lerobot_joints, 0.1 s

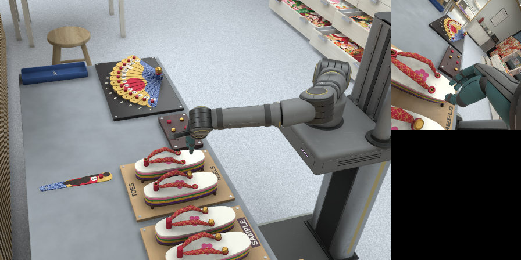R joints -55 80 -78 77 38 79 91, 521 6 108, -1 -3 -100, -24 -97 3, 19, tips 13 24 105, 20 55 106, 5 55 105. Torso joints 590. Base. Camera 884 1031 984, -28 -75 -60, -95 31 5
{"j1.pos": -54.9, "j2.pos": 80.1, "j3.pos": -77.6, "j4.pos": 77.1, "j5.pos": 37.9, "j6.pos": 78.6, "j7.pos": 91.4, "grip.pos": 23, "thumb_x.pos": 12.6, "thumb_y.pos": 23.9, "thumb_z.pos": 104.8, "index_x.pos": 20.4, "index_y.pos": 55.5, "index_z.pos": 105.7, "middle_x.pos": 5.1, "middle_y.pos": 54.9, "middle_z.pos": 104.8, "t1.pos": 589.8, "forward.pos": 0.0, "left.pos": 0.0, "turn_left.pos": 0.0}

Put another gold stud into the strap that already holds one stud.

{"j1.pos": -56.1, "j2.pos": 76.3, "j3.pos": -77.8, "j4.pos": 93.8, "j5.pos": 38.0, "j6.pos": 63.4, "j7.pos": 76.9, "grip.pos": 23, "thumb_x.pos": 12.7, "thumb_y.pos": 24.4, "thumb_z.pos": 104.8, "index_x.pos": 19.7, "index_y.pos": 55.8, "index_z.pos": 105.8, "middle_x.pos": 5.1, "middle_y.pos": 54.9, "middle_z.pos": 104.8, "t1.pos": 589.6, "forward.pos": -0.1, "left.pos": 0.2, "turn_left.pos": 0.0}
